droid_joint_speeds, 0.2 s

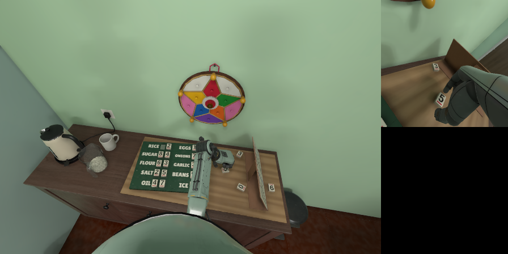R joints 26 15 79 -35 -81 71, 527 -336 80, 1 0 -100, -8 -100 0, 28, tips 19 23 149, 20 89 150, 8 52 89, -13 49 79. Torso joints 811. Base. Head -16 49. Camera 105 -23 968, 63 -19 -75, -28 -96 0

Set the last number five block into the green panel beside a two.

[0.14, 0.11, -0.29, -0.06, 0.00, 0.26, 0.75, 0.000, 0.000, 0.000, 0.000, 0.000, 0.000, 0.000, 0.000, 0.000, 0.000, 0.000, 0.000, 0.000, 0.000, 0.000, 0.00, 0.00, 0.00]
